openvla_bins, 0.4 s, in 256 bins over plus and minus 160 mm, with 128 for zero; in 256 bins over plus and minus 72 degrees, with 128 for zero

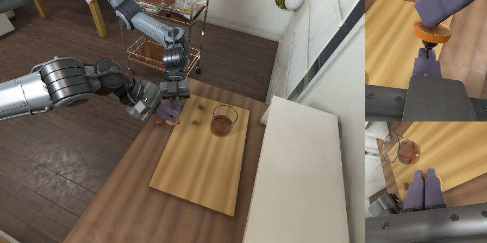R -31 -14 550, 69 41 59, -50 87 -2, 6. L -23 -7 618, 2 99 -10, -99 3 17, 1. Camera 582, 6 -60 -80

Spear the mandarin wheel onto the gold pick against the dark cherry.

130 130 135 128 128 128 22 128 128 128 128 128 128 0
